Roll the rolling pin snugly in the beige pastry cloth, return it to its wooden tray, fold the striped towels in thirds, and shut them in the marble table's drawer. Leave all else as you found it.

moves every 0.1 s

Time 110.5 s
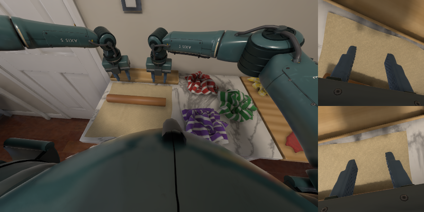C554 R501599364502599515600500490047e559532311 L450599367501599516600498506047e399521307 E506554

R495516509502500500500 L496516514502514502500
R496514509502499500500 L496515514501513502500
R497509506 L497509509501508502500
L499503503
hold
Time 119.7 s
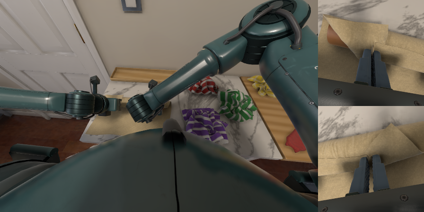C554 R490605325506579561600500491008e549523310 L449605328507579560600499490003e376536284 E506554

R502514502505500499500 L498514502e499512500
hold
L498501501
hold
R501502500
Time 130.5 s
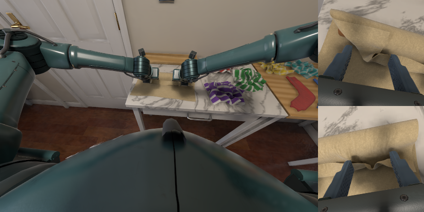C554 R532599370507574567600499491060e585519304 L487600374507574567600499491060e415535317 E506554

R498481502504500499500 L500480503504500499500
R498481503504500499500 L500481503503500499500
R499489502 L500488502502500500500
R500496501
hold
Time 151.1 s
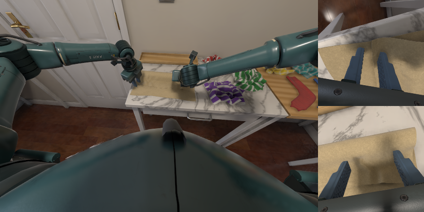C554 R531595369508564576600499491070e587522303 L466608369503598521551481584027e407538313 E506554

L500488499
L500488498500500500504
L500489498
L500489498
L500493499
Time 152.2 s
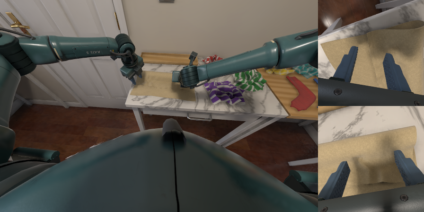C554 R531596368508564576600499491073e587523303 L468602369501596527560478577043e407535313 E506554

R500505499 L509500501510513506506
R500505499 L509500501509513506500
R500505499500500501500 L510500501509513506506
R500504499 L510500502509513506500
R500504498500500500503 L510500501509514506507e504496502
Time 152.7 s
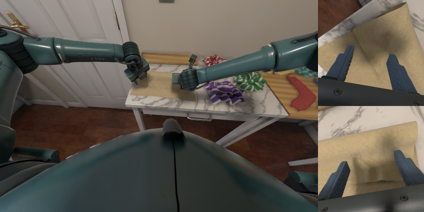C554 R531599368507564576600500491073e587524304 L473602370498590543579475556059e409534314 E506554

R500504498500500500500 L510499501509514506500e504496502
R499505499 L510500501509513506506e505497502
R500506499 L510500501509513505500
R500504499 L510499501509513505506
R500503499 L510498501509513506500
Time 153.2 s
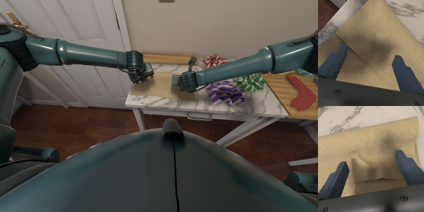C554 R531600367507564576600500491076e587526304 L478601370501583556591476533074e411532315 E506554

R500505499500500500504 L511500501509513506506
R500505500 L511501502509513506500
R500506501 L510503502509513506500
R500507502 L509504504508511507500
R500508504500500501500 L508507505507509507500
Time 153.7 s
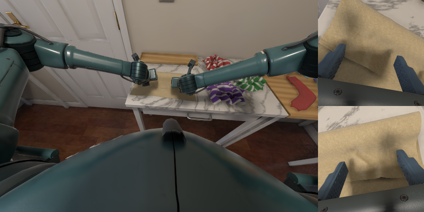C554 R531604368507564576600500491080e587528304 L484603372506573568599486506080e413533316 E506554

R501508506 L507509507507507507500
R501508507 L507511507507507508500
R500509507 L507511507507507508500
R500509507 L506510506507507507500
R501505504 L504507504505504504500
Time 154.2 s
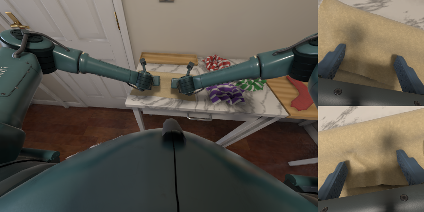C554 R531608371507564576600500491080e585531305 L488608375507565576600500492080e419536319 E506554

hold
L500500500500500500500
hold
R500500501
R500500504 L500500503
R500500506 L500500507
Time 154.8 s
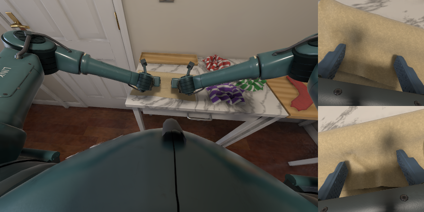C554 R532608372507564576600500491080e585532305 L488608376507564576600500492080e420537319 E506554

R500500507 L501500508
R501500507 L501500507
R501498507 L501498506
R501497507 L501497506
R500496506 L501495507
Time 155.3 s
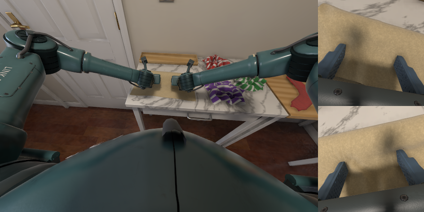C554 R532608376507564576600500491080e585531306 L488608380506564576600500492080e421537319 E506554

R500496506 L501496506
R500496506 L500496506
R501496507 L500497506
R501496506 L501496507
R501496506 L501496506
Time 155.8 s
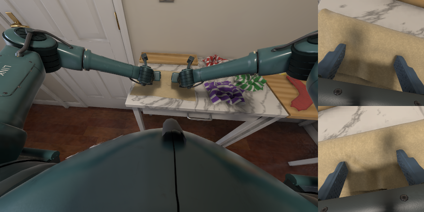C554 R532606379507564576600500491080e584530306 L489606383506564576600500492080e422536319 E506554

R500496507 L501496507
R500496508 L501497507
R501497508 L501496508
R501497508 L501496508
R501497508 L501496508
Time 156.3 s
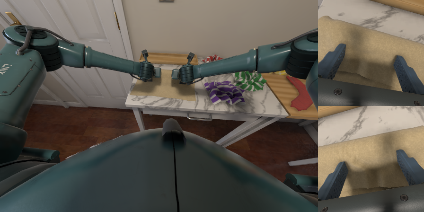C554 R533604383507564576600500491080e583530306 L489604387506564576600500492080e423535320 E506554

R501496508 L501497507
R501496508 L500496508
R500497507 L501496508
R500497507 L501497507
R500497506 L501498505
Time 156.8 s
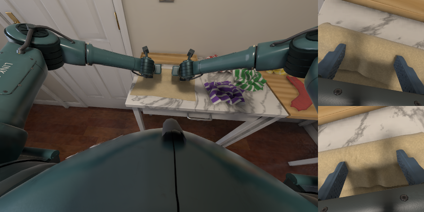C554 R533602387507564576600500491080e582529306 L489602391506564576600500492080e425534320 E506554

R500498505 L500498505
R500498505 L500498506
R501498505 L500498505
R501498505 L501499504
R501499505 L501499505
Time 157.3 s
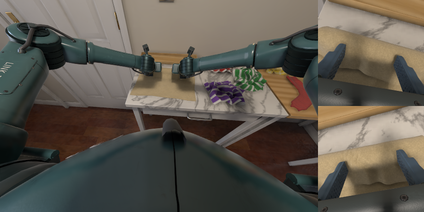C554 R533601389507564576600500491080e581529307 L490601393506564576600500492080e426534320 E506554

R500499505 L501499505
hold
hold
hold
hold
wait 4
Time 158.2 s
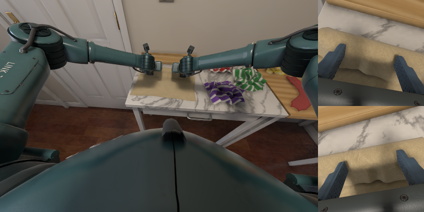C554 R533600391507564576600500491080e580529307 L490600395506564576600500492080e426534320 E506554

hold
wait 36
R500503499 L500502498
R500505497 L499505497
R500507496 L499507496
R500508496 L500507496
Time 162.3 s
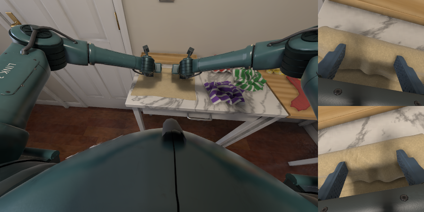C554 R533602389507564576600500491080e581530307 L490602393506564576600500492080e426535320 E506554

R500508496 L500506495
R500508496 L500506496e500500500
R500506500 L500505500e501499500
R500504502
R500504503 L500502504
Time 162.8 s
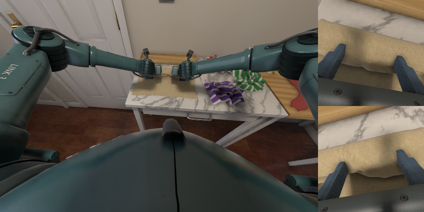C554 R533604389508564576600499491080e581531307 L490604392506564576600500492080e426535321 E506554

R500503504 L500500505
R500502505 L501500505
R501501505 L501499505
R501500505 L501498505
R500500505 L500497505
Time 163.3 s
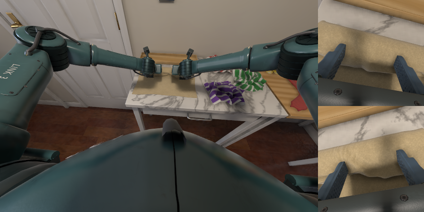C554 R534604391508564576600499491080e580531307 L490604395506564576600500492080e427535321 E506554

R500500506 L501498505
R500499506 L501498505
R500499505 L501498505
R500499505 L501498505
hold
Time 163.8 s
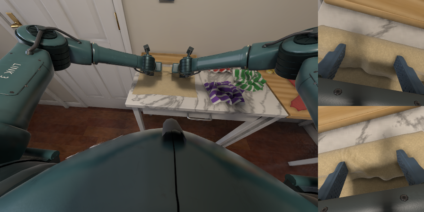C554 R534603393507564576600500491080e579531308 L490603397506564576600500492080e428535321 E506554

L500500502
hold
hold
hold
R499497498 L500496497
R499493496e503491498 L499492495
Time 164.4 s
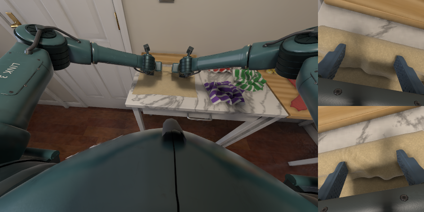C554 R533602393507565576600500491080e579531307 L490602396506564576600500492080e428535321 E506554

R500485499e502487498 L499485499
R501482505 L500483505
R502491517 L502492517
R502502528 L503503528
R502510533 L504510532
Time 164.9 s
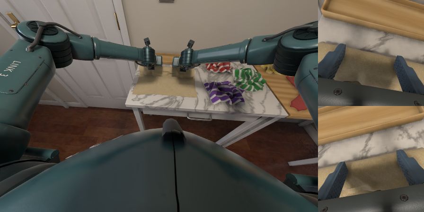C554 R534598399507565576600500491080e577529308 L491598403506564576600500492080e431533321 E506554

R502510532501499500500 L503510532
R502512527 L503513526
R501516522 L502517521
R501519520 L502519519
R501518517 L501518517
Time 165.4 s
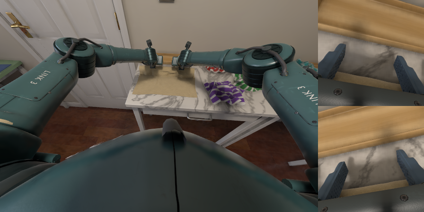C554 R535605412507564576600500491080e565541310 L492605416506564576600500492080e442542322 E506554

R501513509 L501514509
R500507501 L500508500
R500503498
L499501499
hold
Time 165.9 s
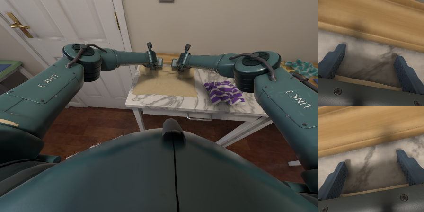C554 R536609414507564576600500491080e562545310 L492609418506564576600500492080e445545322 E506554

hold
R500501499 L501501499
R500502498 L500502498
L500502498
hold
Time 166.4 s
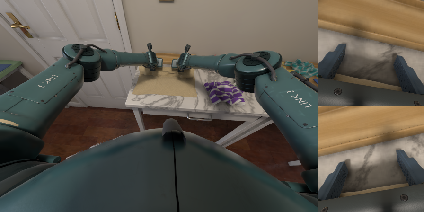C554 R536610414507564576600499491080e563545310 L492610418506564576600500491080e445546322 E506554

hold
R499502499 L500502499
R499502498 L500502498
R499502498500500501500
R500502500
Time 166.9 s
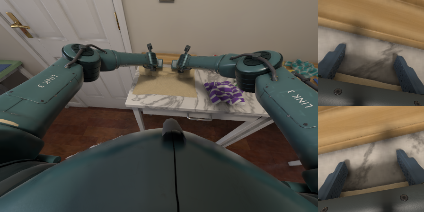C554 R536610413507564576600500491080e563545310 L492610417506564576600500491080e444546322 E506554

hold
R500500500
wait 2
R500501499 L500502499
R500502499
R500502499 L500502499
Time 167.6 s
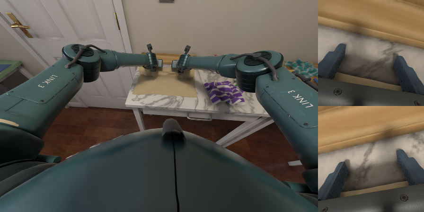C554 R536611413506564576600500492080e564545310 L492611417506564576600500491080e444546322 E506554

hold
hold
hold
L500501500
R500501498 L500500498
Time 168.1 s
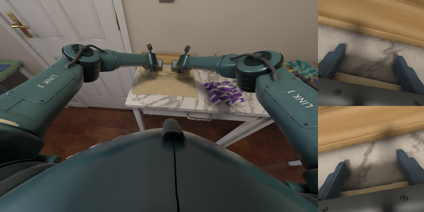C554 R536611413507564577600500492080e564545310 L492611417506564576600501491080e444546322 E506554

R500500494 L499499494
R500499491 L499498492
R500498490 L499497491
R499498491 L500496491
R499498491 L499496492
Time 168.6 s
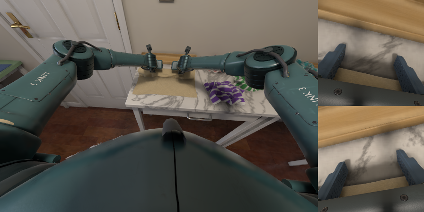C554 R535610409506564576600500492080e568541310 L491610413506564576600500491080e440543322 E506554

R499497491 L500496492
R499496491 L499497491
R500496491 L499497491
R499497491 L499496491
R500497491 L499496491
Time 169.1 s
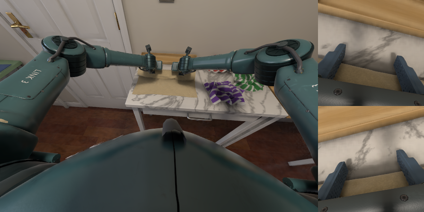C554 R535608404506564577600500492080e572538309 L491608408506564576600500492080e436541322 E506554

R500497491 L499497491
R499497491 L499497491
R499497491 L499497492
R499497491 L500497491
R499497491 L500497491
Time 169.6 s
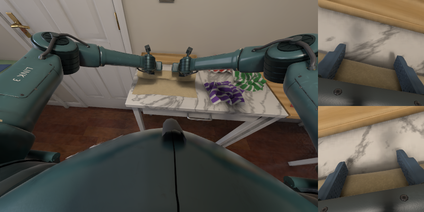C554 R534606399506564577600500492080e575535309 L491606403506564576600500492080e432538321 E506554

R499497491 L499497491
R500497491e503491499 L498497491
R500498491e501492500 L499497491
R499497491e504496499 L500497491
R499497491e506497498 L499497491
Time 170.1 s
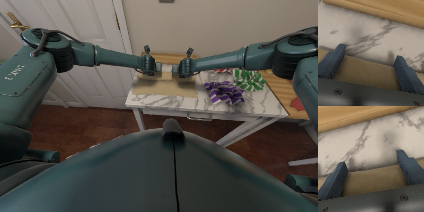C554 R534604394506564577600500492080e578532308 L490604398506564576600500492080e429537321 E506554

R499497491 L499496491
R500498493 L499498493
L500499497
hold
hold
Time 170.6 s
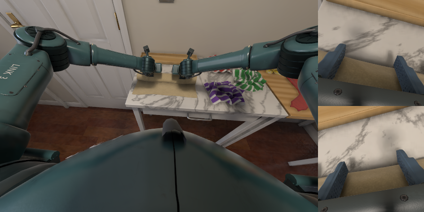C554 R534604392506564577600501492080e579530307 L490603395506564576600500492080e427536321 E506554

hold
hold
hold
hold
hold
hold
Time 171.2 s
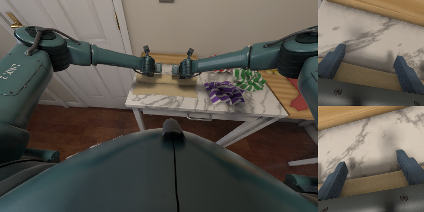C554 R534604392506564577600501492080e579530307 L490603395506564576600500492080e427536321 E506554

R500504503 L500504503
R500508506 L500508506
R500510508 L500511508
R500509507 L500510507
R499508502 L500508502
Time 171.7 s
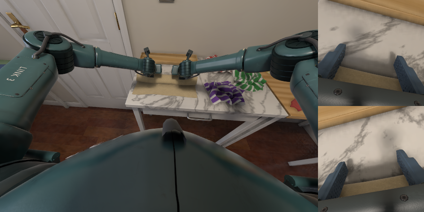C554 R534607395506564577600501492080e577534308 L490607398506564576600500492080e429538321 E506554

R499506498 L499506498
hold
hold
hold
R500501499 L500501499
R500502498 L500502498
